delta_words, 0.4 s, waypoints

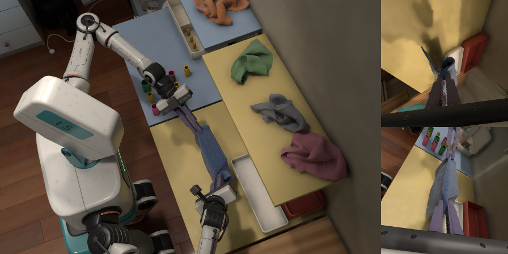R -18 1349 507, 7 67 74, 85 -43 31, 9. L -91 1348 701, 53 64 -56, 85 -43 32, 9. Base. Camera 1515, -8 88 47, 100 9 0

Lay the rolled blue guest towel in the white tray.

R right 120 up 9 near 101 tipaway 6 tipright 12 close 4 L right 119 up 9 near 99 tipaway 2 cw 2 tipright 14 close 4 B500500500
